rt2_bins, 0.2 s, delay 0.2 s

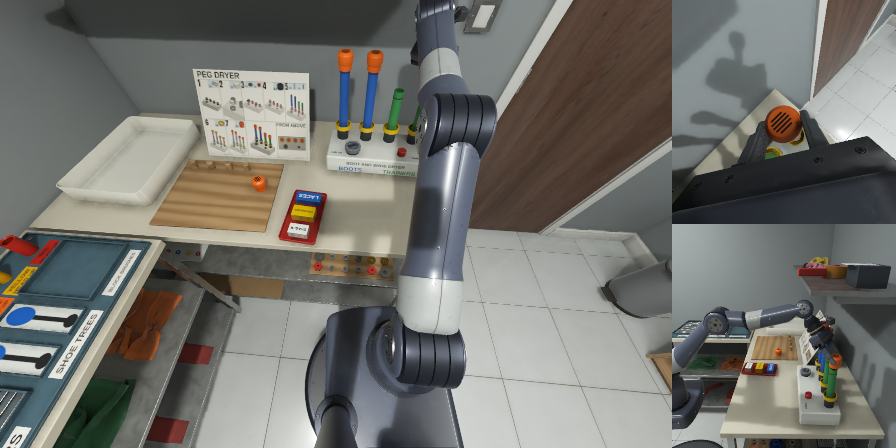R 780 -145 307, 51 -38 -77, -60 -80 0, 46. Base. Head 0 56. Camera 13 153 643, 56 0 -83, 0 -100 0

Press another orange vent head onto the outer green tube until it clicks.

0 128 129 123 128 128 128 171 128 128 128 128 128
